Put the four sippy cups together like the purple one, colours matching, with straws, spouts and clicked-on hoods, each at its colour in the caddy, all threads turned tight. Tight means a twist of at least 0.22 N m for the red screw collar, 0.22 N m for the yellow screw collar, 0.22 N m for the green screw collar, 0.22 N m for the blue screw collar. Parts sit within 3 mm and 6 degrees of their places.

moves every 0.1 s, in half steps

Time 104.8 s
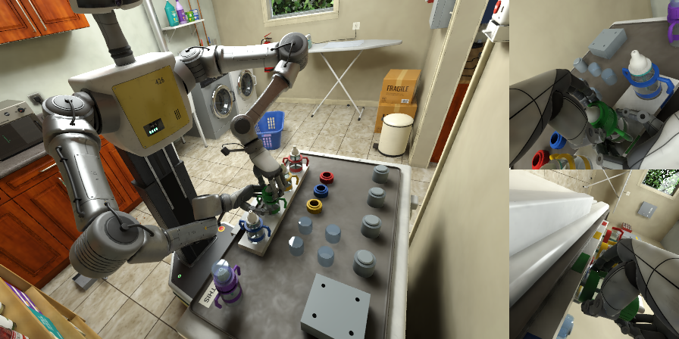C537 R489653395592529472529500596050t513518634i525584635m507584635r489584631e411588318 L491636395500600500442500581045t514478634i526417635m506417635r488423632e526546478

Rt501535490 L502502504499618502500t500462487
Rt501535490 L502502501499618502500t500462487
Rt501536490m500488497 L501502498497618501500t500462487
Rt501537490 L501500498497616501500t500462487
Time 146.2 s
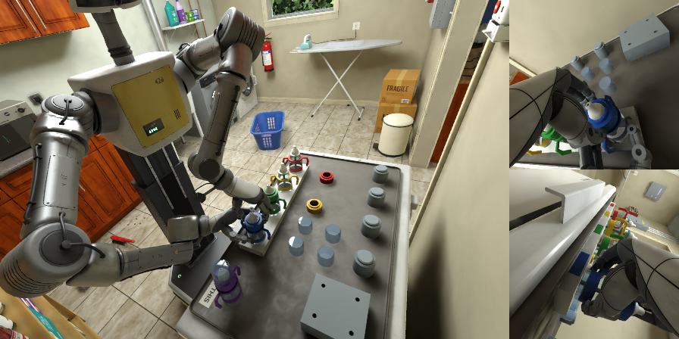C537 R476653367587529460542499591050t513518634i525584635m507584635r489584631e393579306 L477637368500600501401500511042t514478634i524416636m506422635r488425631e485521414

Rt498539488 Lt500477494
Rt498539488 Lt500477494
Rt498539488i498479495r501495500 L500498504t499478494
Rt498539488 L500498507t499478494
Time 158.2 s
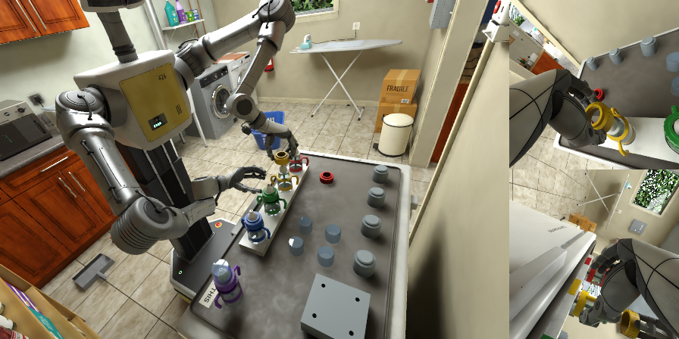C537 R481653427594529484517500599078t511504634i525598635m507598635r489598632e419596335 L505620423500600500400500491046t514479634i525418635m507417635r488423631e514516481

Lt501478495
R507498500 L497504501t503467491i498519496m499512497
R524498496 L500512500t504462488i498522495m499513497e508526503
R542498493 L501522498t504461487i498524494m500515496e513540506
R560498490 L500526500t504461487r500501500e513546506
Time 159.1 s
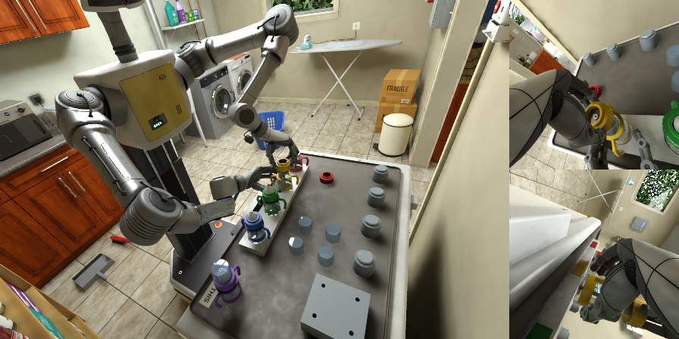C537 R501653423594529484517500599064t512511634i525591635m507591636r489592632e425591337 L505629422500600500400500490045t514478634i525418635m507416635r488424631e517527481

R529498495t502511501i500489500m500489500r500489500 L497512501t504462487
Rt500502500i500498500m500499500r500494500 L497506501t504462487e504518505
Rt501516497i499492499m500498499 L497502501t504462487e505518508
Rt503532492i499485497m500494498r500496499 Lt504462487
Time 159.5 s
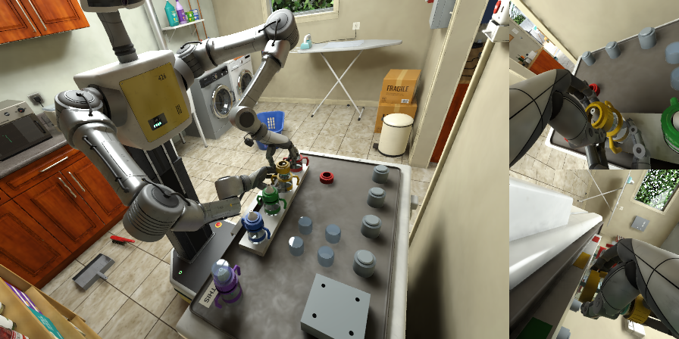C537 R504653423594530484517500599053t513516634i525585635m507586636r489585632e427589338 L505631422500600500400500490045t514478634i525418635m507416635r488424631e518530481

Rt503538489i499480496m499490497r500494499 Lt504462487
Rt503536490i499479496 Lt504462487
Rt504539488i498475495m500486497 Lt504462487
R499498502t503539488m500486497 Lt504462487
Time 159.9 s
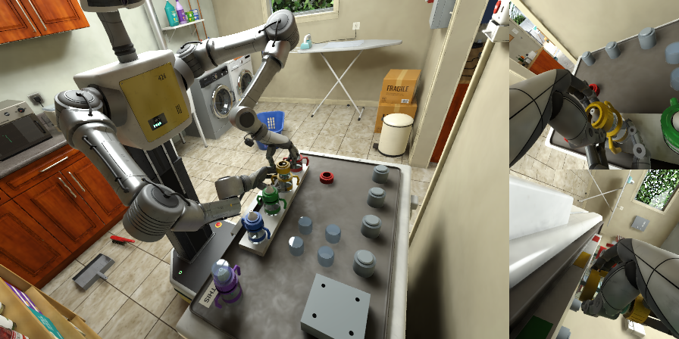C537 R504653422594529484517500599050t513519634i525585635m506585635r489585632e427589338 L505631422500600500400500490045t514478634i525418635m507416635r488424631e518530481

Rt503539488 Lt504462487
Rt503540488i499476495 Lt504462487
Rt503540488i499477495 Lt504462487
Rt503539488m500488497 L501500503t504462487
Rt503537489i498479496 Lt504462487
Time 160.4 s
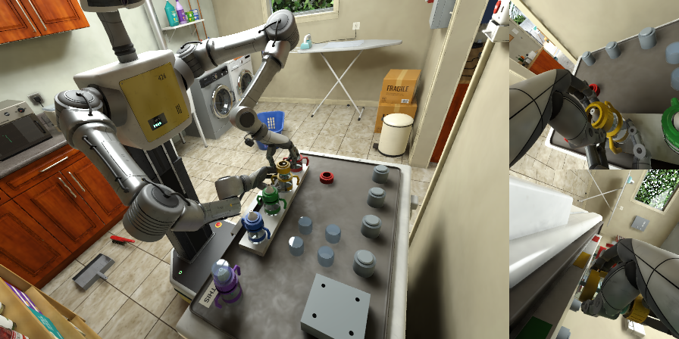C537 R504653422594530484517500599050t513518634i525584635m507584635r489584632e427589338 L505631422500600500400500490045t514478634i525418635m507416635r488424631e518530482

Rt503536490m499489498 Lt504462487
Rt503535490i498480496 Lt504462487
Rt503535490 Lt504462487
Rt502534490r500495499 L498498499t504462487
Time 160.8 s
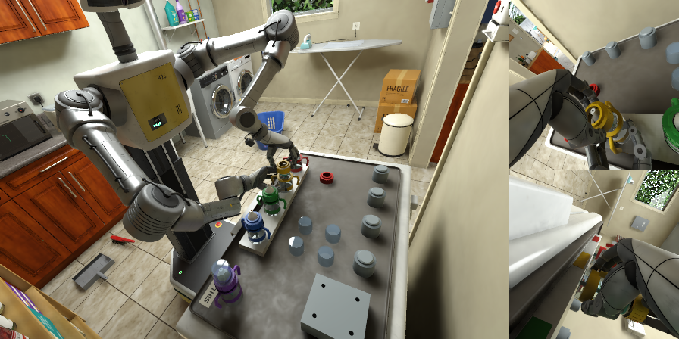C537 R504653422594530484517500599050t513518634i525584635m506584635r489584632e427589338 L505631422500600500400500490045t514478634i525418635m507416635r488424631e518530482

Rt502534490 L502498497t504462487
Rt502535490 L503498495t504462487
Rt502536490 L502500497t504462487
Rt502536490i499479496 L498502499t504462487
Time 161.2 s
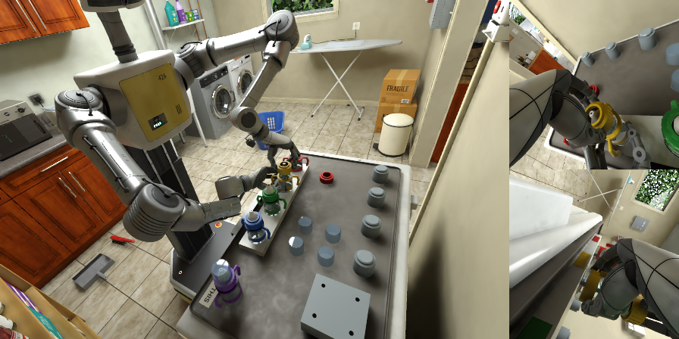C537 R504653422594530484517500599050t513518634i525584635m506584635r489584631e427589338 L506631421500600500400500490045t514478634i525418635m507416635r488424631e518530481

Rt502536490 L497508501t504462487
Rt502536490 L497512501t504462487
Rt502536490 L499512502t504462487
Rt502535490 L499512502t504462487
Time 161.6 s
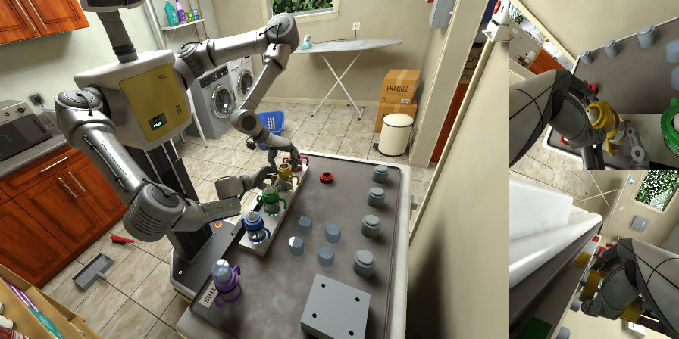C537 R504653422594530484517500599050t513518634i525584635m506584635r489584631e427589338 L506634422500600500400500490045t514478634i525418635m507416635r488424631e518532481

Rt502535490i498480496 L497510501t504462487
Rt502535490 L497508501t504462487
Rt502535490 Lt504462487
Rt502536490i499479496 Lt504462487
Rt502536490 Lt504462487
Rt502536490 Lt504462487
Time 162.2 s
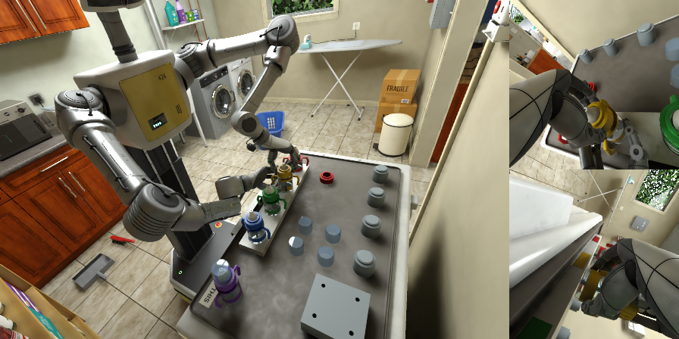C537 R504653422594529484517500599050t513518634i525584635m506584635r489584631e427589338 L506635422500600500400500490045t514478634i525418635m507416636r488424631e518534481

Rt502535490 L500500500500506500500t504462487
Rt502535490 L500502500500534500500t504462487e509520539
Rt502535490 L499502502498566499500t504462487
Rt502535490 L500502504498592499500t504461487
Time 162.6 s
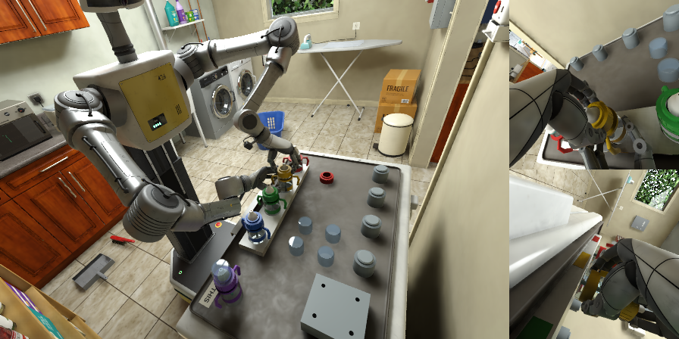C537 R504653422594530484517500599050t513518634i525584635m506584635r489584631e427589338 L506635421499600500401499514045t514479634i525418635m507417635r488424631e519536488

Rt501535490 L500502504498608499500t504461487e507484599
Rt501535490 L501502503498616499500t504461487
Rt501535490i498480496 L501502503498618499500t504461487e497496604
Rt501535491 L501502503498620499500t504461487
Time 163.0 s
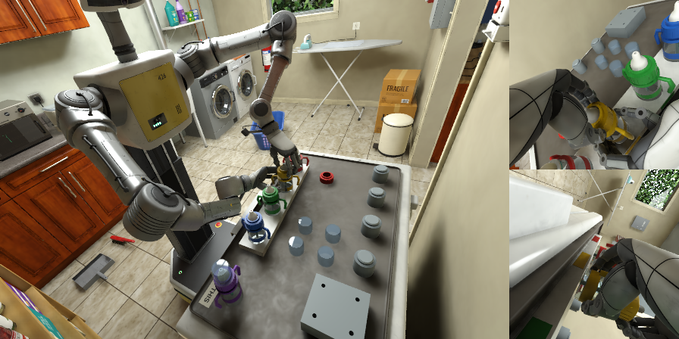C537 R505653422594530484517500599050t513518634i525584635m506584635r489584631e427589338 L506635422500600501441499581045t514479634i525418635m507417635r488424631e520532507

Rt501535490 L502502504497618501500t504461487
Rt501535490i499480496 L502502501497618501500t504461487
Rt501535490 L500502500497618501500t504462487
Rt501536490m500489497 L500502500499618502500t504461487e504496448
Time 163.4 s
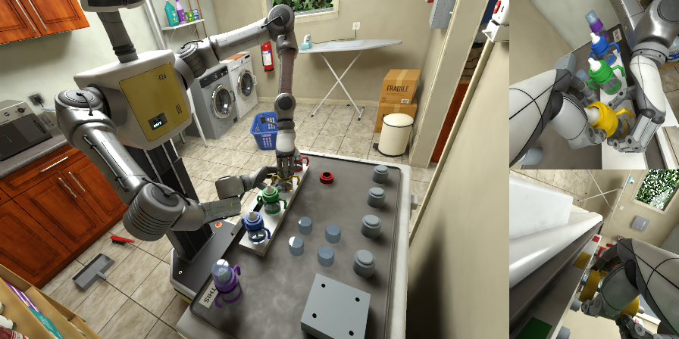C537 R505653422594530483517500599050t513518634i524584635m506584635r489584631e427589338 L506635422501600500512500599045t514478634i525418635m507417636r488424631e519527511

Rt501536490 L502502501500618500500t504461487
Rt501536490 L502502501501618498500t504461487
Rt501536490 L501502498500618500500t504462487e503536408
Rt501535490 L501502498503618499500t504462487
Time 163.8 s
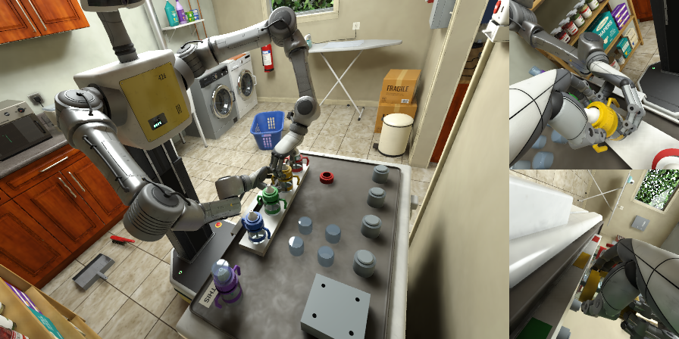C537 R505653422594530484517500598050t513518634i525584635m507584635r489584631e427589338 L507635422500600498588501548045t514478634i526418635m507416636r488424631e520530496

Rt501535490m500490498 L501502498503618499500t504462487
Rt501536490 L499502497502616497500t504462487e485528392
Rt501536490 L499502497502616497500t504462487
Rt501536490 L499502497502618497500t504462487i497525494
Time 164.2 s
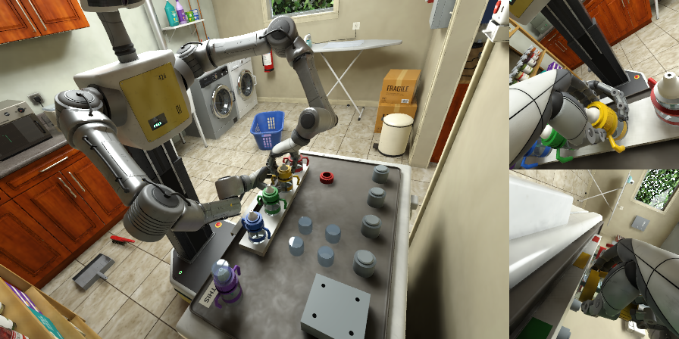C537 R505653422594530484517500599050t513518634i525584635m507584635r489584631e427589338 L507636422499600498594500466045t514478634i526418635m507416635r488424631e517534477

Rt501535490 L499502497502618497500t504462487e463490400
Rt500535490 L497502498502618497500t504462487e466492418
Rt500535490 L498502499500618496500t504462487
Rt500535490 L498502499500618496500t504462487
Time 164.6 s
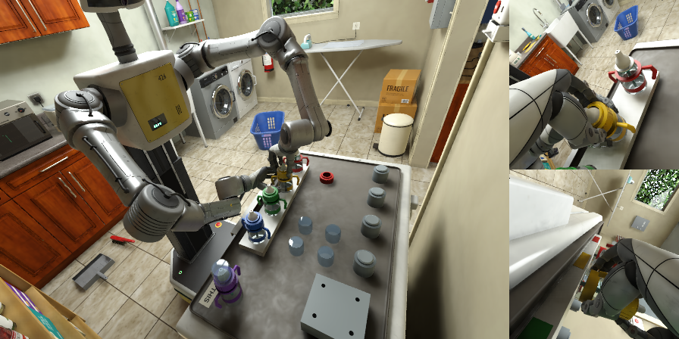C537 R504653422594529484517500599050t513518634i525584635m507584636r489584631e427589338 L506636422499600499537500407045t514478634i525418635m506416635r488424631e511531461

Rt500535490 L498502499499618497500t504462487
Rt500535490 L498502499499618497500t504462487i497524494
Rt500534490 L497502501499618497500t504462487
Rt500534491 L497502501501618498500t504461487
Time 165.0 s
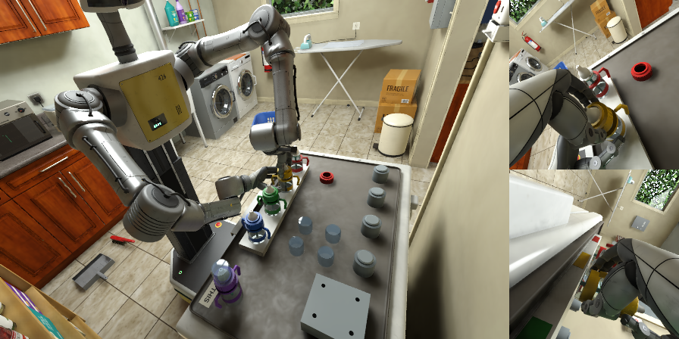C537 R505653422594529484517500599050t513518634i525584635m507584636r489584631e427589338 L506636421499600499464499407045t514478634i525418635m506417635r488424631e505522454

Rt500534491 L496502502501618498500t504461487
Rt500534491 L496504502499618497500t504461487e483454497
Rt500534491 L498504503499616497500t504461487
Rt500534491 L497502505501618498500t504461487e511476535
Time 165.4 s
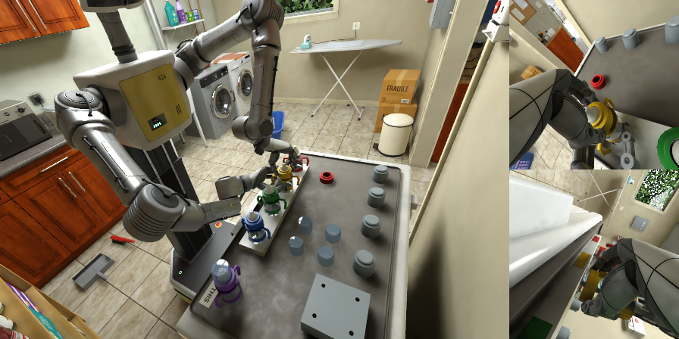C537 R505653422594529484517500599050t513518634i525584635m507584636r489584631e427589338 L506636421500600499403500475045t514479634i524418635m506417635r488424631e501512453

Rt500534491 L500502504501616498500t502470491i498518496m501511497
Rt500534491 L500504504498602499500t501490498i499506499m500504499e536496572
Rt500534491 L499502506498584499500t500499500i500499500m500499500e541508582
Rt500534491 L500502504498550499500t500500501r500499500e530514561
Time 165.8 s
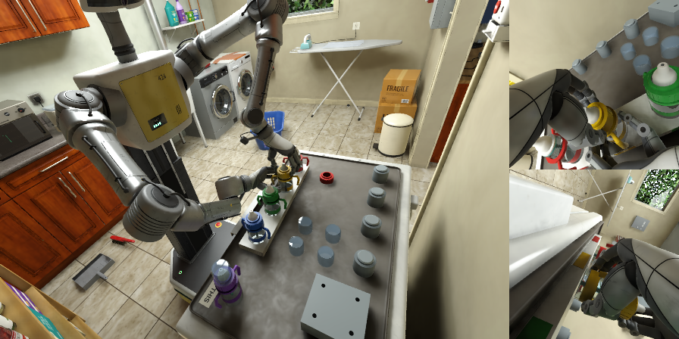C537 R505653422594530484517500599050t513518634i525584635m507584636r489584631e427589338 L506636422499600500411500546047t514480634i524417635m506416635r488424631e508510467

Rt500534491 L499502502498520499500t500499500i500499500m500499500r500498500
Rt500534491 Lt500499500i500499500m500499500r500498500
Rt500534491 Lt500501499i500497500m500497500r500496500
Rt500534491 Lt499507499i500493500m500494500r500491500
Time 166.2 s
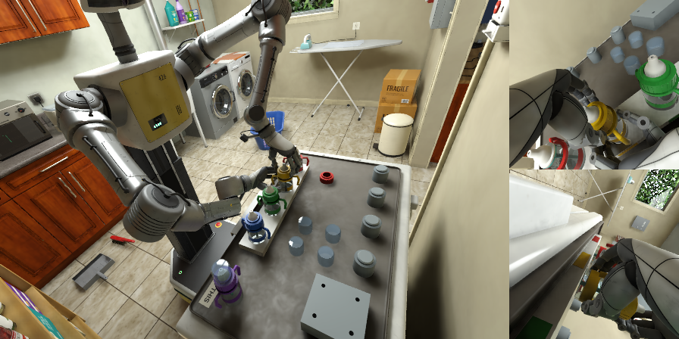C537 R505653422594530484517500599050t513518634i525584635m507584636r489584631e427589338 L506636422500600500416500554051t513482634i525415635m506414635r488421631e509511471

Rt500534491 Lt498511499i500491500m500491500r500487500
Rt500534491 Lt499508500r500489500
Rt500534491 Lt499503500i500498500m500497500
Rt500534491 L497498501500480500500i500501500m500501500
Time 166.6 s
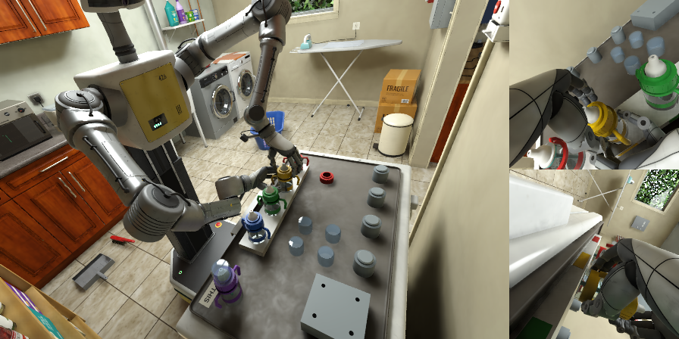C537 R505653422594530484517500599050t513518634i525584635m507584636r489584631e427589338 L506637422500600499416500554069t512491633i525406635m506406635r488408631e509511471

Rt500534491 L497498501500448500500m500502500
Rt500534491 L498498499500418500500
Rt500534491 L499498497502396501500e491536450
Rt500534491 L498500499502386501500
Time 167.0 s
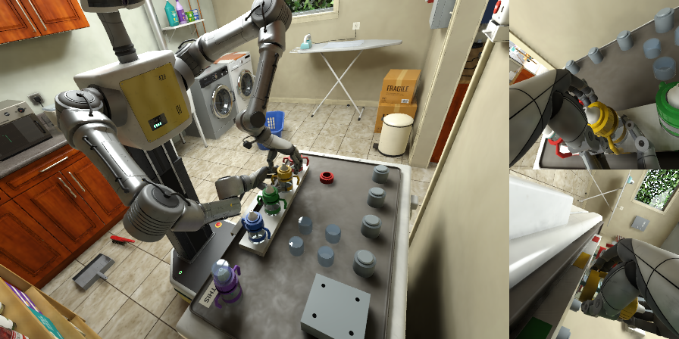C537 R505653422594530484517500599050t513518634i525584635m507584636r489584631e427589338 L506636422500600499400500503067t512491633i525407635m506408635r488408631e508516464

Rt500534491 L497500498502384501500
Rt500534491 L497500501502384501500
Rt500534491 L500498500500384500500
Rt500534491 L500500500500384500500
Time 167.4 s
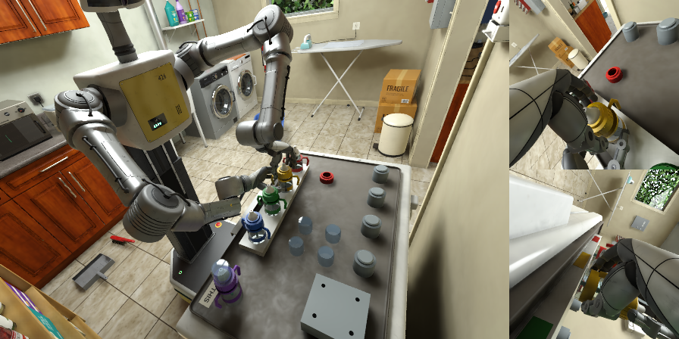C537 R504653422594530484517500599050t513518634i525584635m507584636r489584631e427589338 L506636421500600499432500427067t512491633i525408635m506408635r488408631e509526459

Rt500534491 L499500502500384500500e511552505
Rt499534491 L501500503499384502500
Rt499534491 L502498501499384502500
Rt499534491 L502500504499384502500
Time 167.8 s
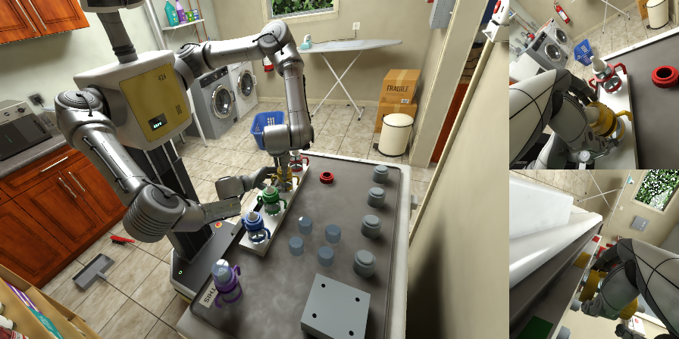C537 R504653422594530484517500599050t513518634i525584635m507584636r489584631e427589338 L507636421500600500509500400067t512491633i525408635m506408635r488408631e512536462

Rt499534491 L501500506499384502500
Rt499534491 L501500506499384502500
Rt499534491 L501498506499384502500e526528575
Rt499534491 L500498504497384501500
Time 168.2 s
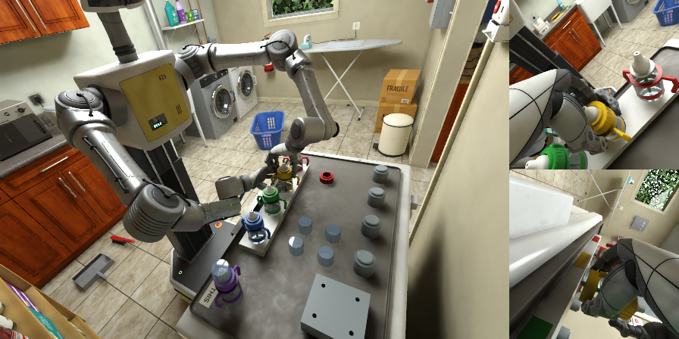C537 R505653422594530484517500599050t513518634i525584635m507584636r489584631e427589338 L507636422500600500580500440067t512491633i525408635m506408635r488408631e517544475

Rt499534491 L500498504498382499500
Rt499534491 L500500504500384500500
Rt499534491 L500498504497384501500
Rt499534491 L498498503497384501500e505494609
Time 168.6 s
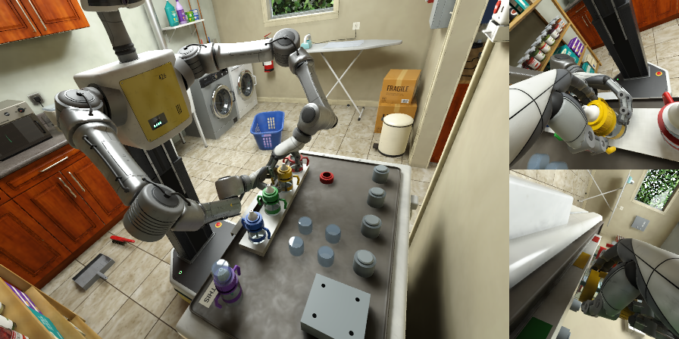C537 R505653422594530484517500599050t513518634i525584635m507584636r489584631e427589338 L507637422500600501598499521067t512491633i525408635m506408635r488408631e521545497

Rt499534491 L496498502497382501500
Rt499534491 L496498502497382501500
Rt499534491 L496498502498384499500
Rt499534491 L493498500498384499500
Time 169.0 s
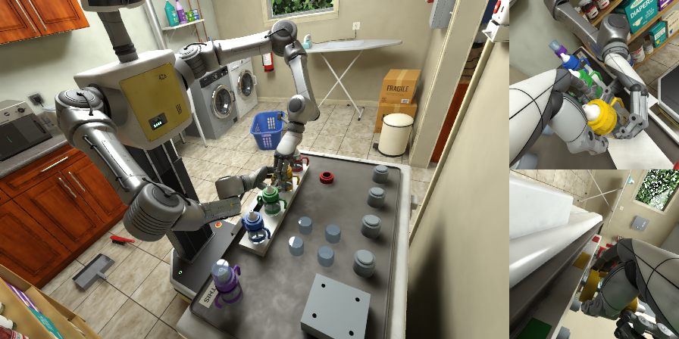C537 R505653423594529484517500599050t513518634i525584635m507584636r489584631e427589338 L507637423500600501558499582067t512491633i525408635m506408635r488408631e520538513

Rt499534491 L490496496496384500500
Rt499534491r500496500 L490494494496384500500e484392405
Rt499534491 L496492495498384499500e486436409
Rt499534491m500489497 L503496502502382497500e499500448
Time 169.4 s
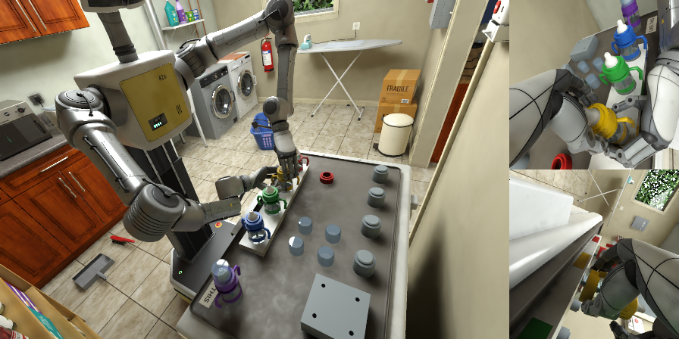C537 R505653423594529484517500599050t513518634i525584635m507584636r489585632e427589338 L506636421498600499478501597067t512491633i525408635m506408635r488408631e517519499

Rt499534491r500495499 L502500508502382497500e512560477
Rt499534491 L498504511504384498500e518596483
Rt499535490 L496502507504384498500t500498501r500501500e512582454
Rt499535490 L493500503504392498500t501495501i500504500m500504500r500504500e499552422
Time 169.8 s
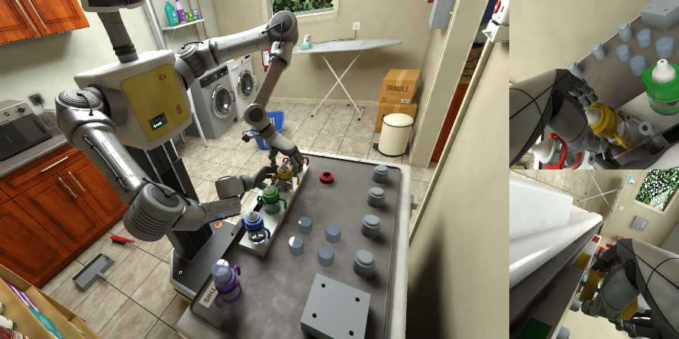C537 R505653423594530484517500599050t513518634i525584635m507584635r489584631e427589338 L507636422498600499407499537067t512491634i525408635m506408635r488408631e520533494

Rt499535490 L494496499504408498500t501492500i500508500m500507500r500507500
Rt499536490 L494496499504438498500t502490500i500510500m500510500r500510500
Rt499536490 L494496501502472497500t502490500i500510500m500511500r500511500
Rt499536490 Lt500499500i501500500m500499500r500504500
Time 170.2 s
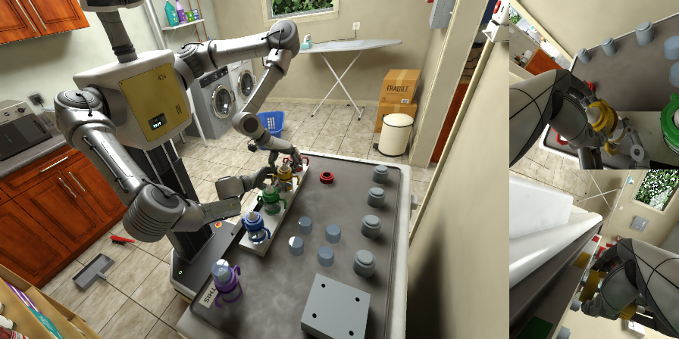C537 R505653422594529484517500599050t513518634i525584635m507584635r489584631e427589338 L506636422499600499400499491048t513482634i525417635m506418636r488419631e519538483

Rt499535490 Lt500492498i500503499m500499499
Rt499535490 Lt501481496i499508498m500502498
Rt499535490 L498498499501520498500t501477495i499512498m500505498
Rt499535490 L500498500500552500500t501479496i499513498m500505499e504484535
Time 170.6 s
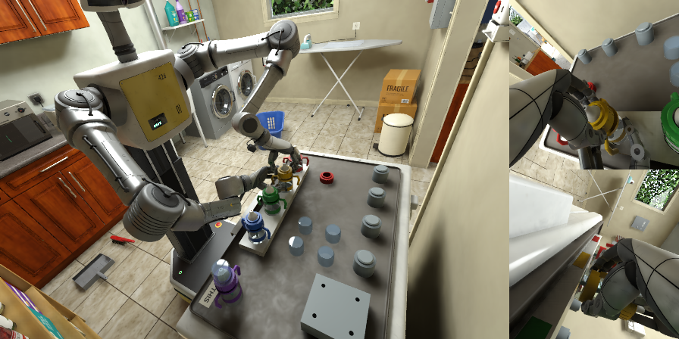C537 R505653422594530484517500599050t513518634i525584635m507584635r489584631e427589338 L506636422500600500400500496046t514479633i525417635m506417634r488419631e519537484

Rt499536490 L502498501500582500500t501476495i499517497m500508499r500503500
Rt499536490 L502498501498602499500t501476495r500504500e507476584
Rt499536490 L499498502498614499500t501476495e505490606
Rt499536490 L499498502498618499500t501475495
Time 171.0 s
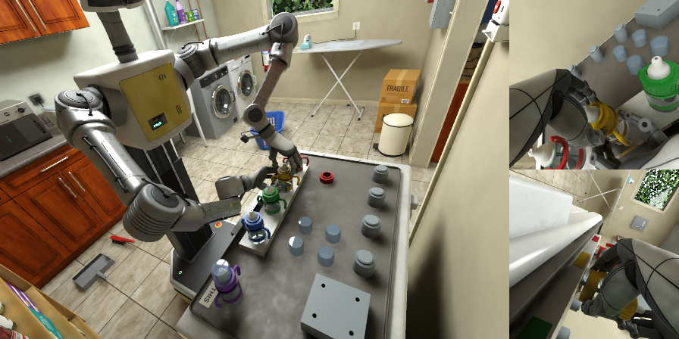C537 R505653422594530484517500599050t513518634i525584635m507584635r489584631e427589338 L506636422500600500414500551045t514480634i526418635m506418635r488422631e520533499

Rt499535490 L499498502497618501500t501475495
Rt499536490 L500498500497618501500t501475494i498515497
Rt499536490 L500498500499616502500t501475494
Rt499536490i499480496 L498498499499616502500t501475494
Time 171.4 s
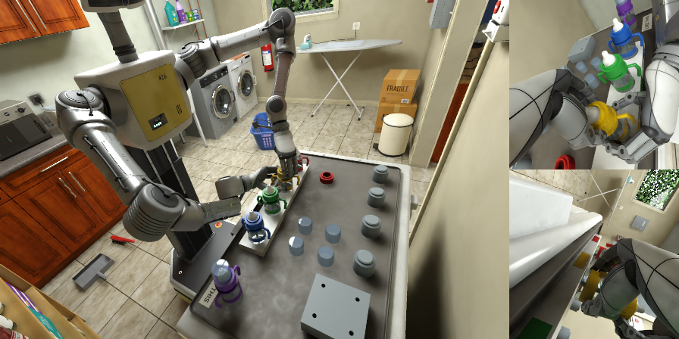C537 R505653422594530484517500599050t513518634i525584635m507584635r489584631e427589338 L507637422501600500492500600045t514480634i525418635m506419635r488423631e519530512

Rt499536490 L498498499499618502500t501475494e503496462
Rt499536490 L500498500500616500500t501475494
Rt499536490 L499498502500616500500t501475494
Rt499536490 L497498501502616501500t501475494
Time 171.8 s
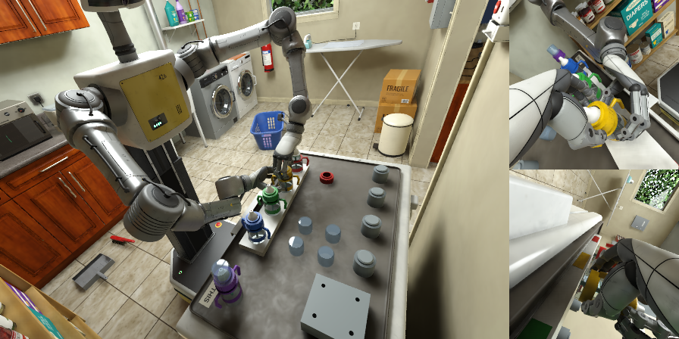C537 R505653423594530484517500599050t513518634i525584635m507584635r489584631e427589338 L506637422500600499569501572045t514480634i525418635m506418635r488423631e520530503

Rt499536490 L498498499503616499500t501475494
Rt499536490 L498498499501616498500t501476494e493526394
Rt499536490 L497498498501618498500t501476494e488534401
Rt499536490 L498498499502616497500t501476494
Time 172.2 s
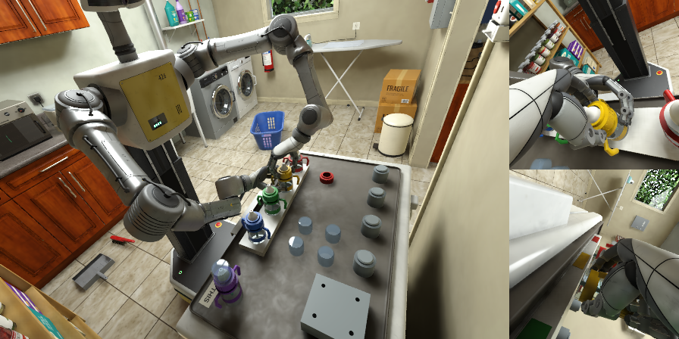C537 R505653423594529484517500599050t513518634i525584635m507584635r489584631e427589338 L506637422499600498600501496045t514480634i525418635m506418635r488423631e519534484

Rt499536490 L498498499502616497500t501476494
Rt499535490 L498498499502616497500t501476494
Rt499535490 L498498499502618497500t500476494
Rt499535490 L500498500502616497500t500476494
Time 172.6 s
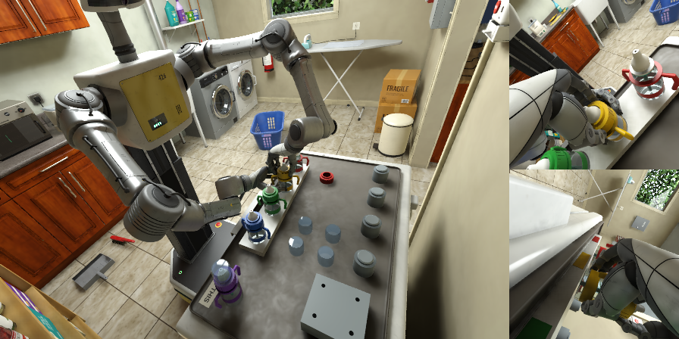C537 R505653423594529484517500599050t513518634i525584635m507584635r489585631e427589338 L506637422499600499564500423045t514480634i525418635m506418635r488423631e513534465

Rt499536490 L500498500500616496500t500476494
Rt499536490 L499498502500616496500t500476494
Rt499536490 L499498502499616497500t500476494e466456453
Rt499535490 L499498502499616497500t500476494
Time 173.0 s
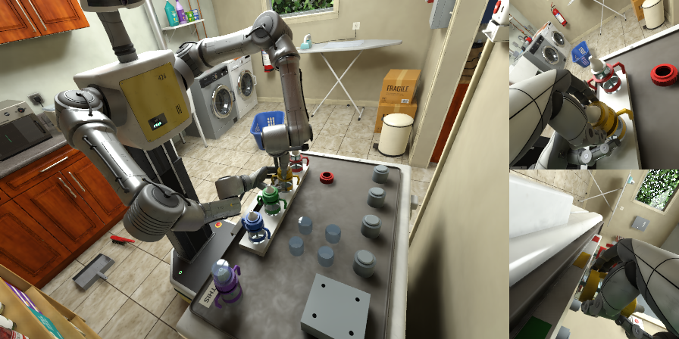C537 R505653422594529484517500599050t513518634i525584635m507584635r489585631e427589338 L506637422499600500484499401045t514480634i525418635m506418635r488423631e506526454

Rt499535490 L499498502499616497500t500476494
Rt499535490 L499498502501616498500t500476494
Rt499536490 L501498503501614498500t500476494
Rt499536490 L501498503500614500500t500476494e502472520
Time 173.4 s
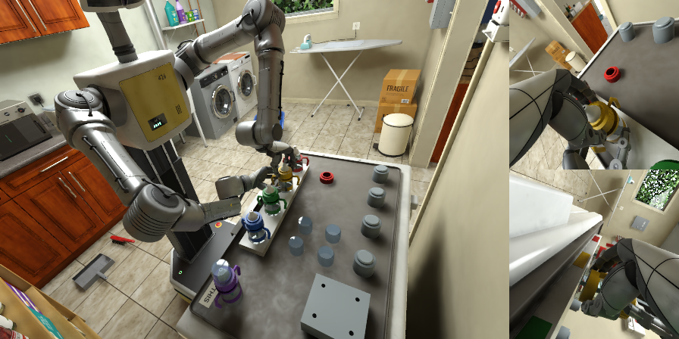C537 R505653422594530484517500599050t513518634i525584635m507584635r489585631e427589338 L506637422500600500421500438045t514480634i525418635m506418635r488423631e501516451

Rt499536490 L499498502498606499500t500475494
Rt499535490 L501498503498590499500t500475494
Rt499536490 L499498502499562497500t500476494
Rt499537489i498478495m499488497 L498498499499530497500t499476494
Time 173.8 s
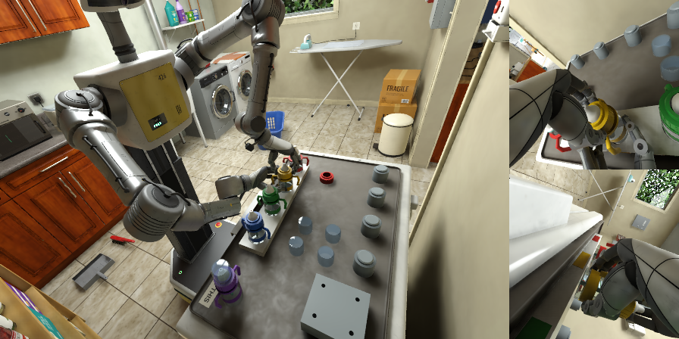C537 R505653422594530483518500598050t513518634i525584635m507585636r489585631e427590338 L506637422500600500400500508045t514480634i524417635m506418635r488423631e502511456

Rt499539489i498476495m499487497 Lt499476494
Rt500539488 L500498500t499476494
Rt499539488 Lt499476494
Rt499539488 Lt499476494
Rt499528494i499482497m500490498r500496500 Lt499483497i500511499m501505499
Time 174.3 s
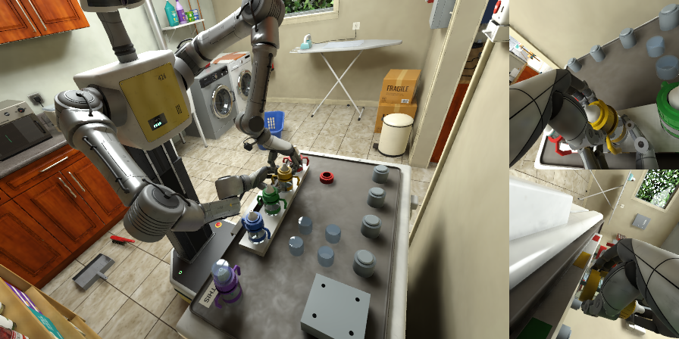C537 R505653422594530482519500598050t513519634i525585636m506585636r489585632e427590339 L506637422500600500401500510046t514480634i524417635m505418635r488423631e502510456

Rt499508499i500495499m500497499r500499500 Lt500495500i500503500m500501500
R496500502t500499500i500501500m500501500r500501500 L499496502t500501500i500500499m500499500
L499496502i500499500r500499500
R499500502i500501500m500501500r500501500 Lm500499500r500498500
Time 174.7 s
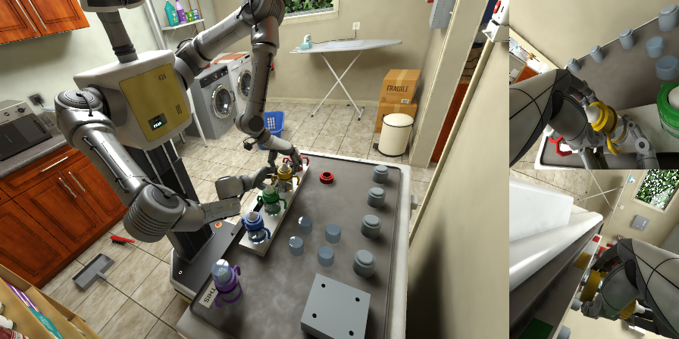C537 R504653422594530483518500598054t513516634i525587636m506586636r489586632e427590338 L506637422500600500401500511050t513482634i524416635m505417635r488423631e502510457

Rt500500499i500501500m500501500r500501500 Lt500500499i500499500m500499500r500498500
Rt500498500i500503500m500503500r500503500 Lt500502500i500497500m500497500r500496500
Rt499493500i500506500m500506500r500506500 Lt499508500i500493500m501493500r500491500
Rt498491500i500509499m500508499r500509500 Lt499509500i500492500m501492500r500487500
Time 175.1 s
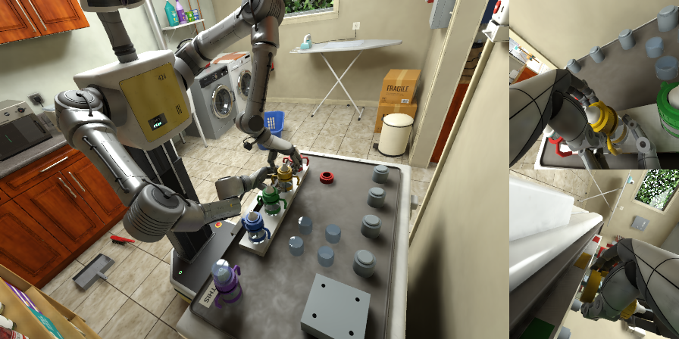C537 R504654422594530484517500599061t512513634i525590636m506590636r489590632e427590338 L506637422500600500401500512057t513485634i524412635m505413635r488417631e502510457

Rt498490500i500510499m500510499r500510500 Lt499505500i500496500m501495500
R494498501t499494500i500506500m500506500 L499494502
R481498505i500501500m500502500r500502499 L499480502
R462498507 L497466501
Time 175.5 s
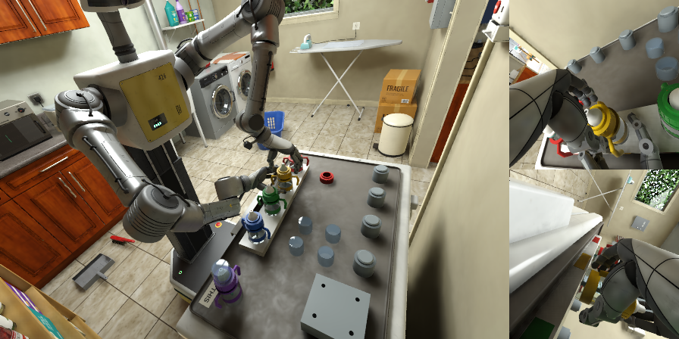C537 R503654423594530484517500599079t511504634i525599635m506599635r489599632e426590338 L507635422500600500401500512066t512491634i524408635m506408635r488407631e502509457

R444496510e485508491 L497460501
R432498512e480512490 L497458501500494500500
R427498511e476516490 L501458503500470500500
R432498512e475518491 L505460503500444500500
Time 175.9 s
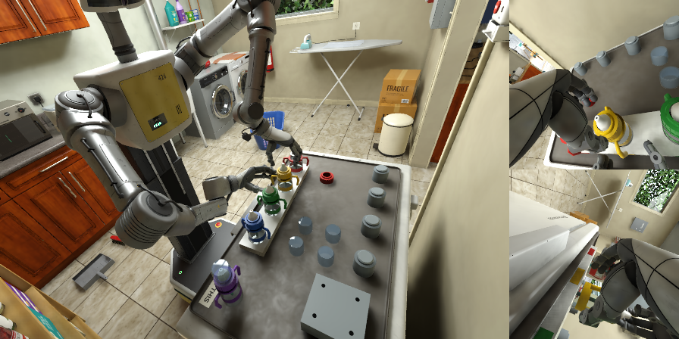C537 R492653424594530484517500599078t511504634i525598635m506598635r489598631e422592336 L506628422500600500400500508066t512490634i524408635m506408635r488407631e500502460

R444498510e480516495 L514464504499418502500
R464498513e490512501 L524472508501400503500
R490500527e507514516 L533484511501392503500
R515500544e524516534 L538496512502390501500
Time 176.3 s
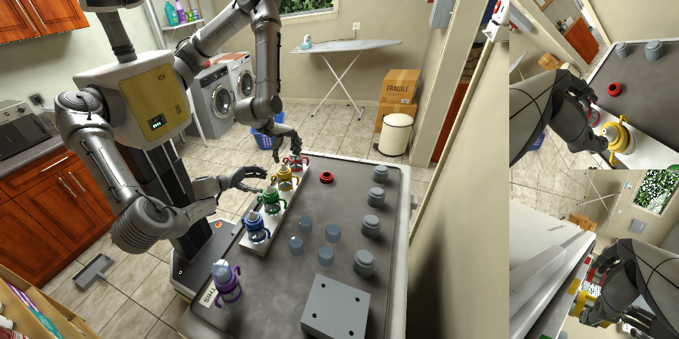C537 R482653428594529484517500599078t511504634i525598635m506598635r489598631e420596336 L511621423500600500420500440066t512490634i524408635m506408635r488407631e501504460

R532498567e538520552 L539502513500390500500e534564509
R540498584e546524566 L538504514500390500500e544578525
R541498589e546524573 L537506516499392502500
R539498585e540520572 L539508517499392502500
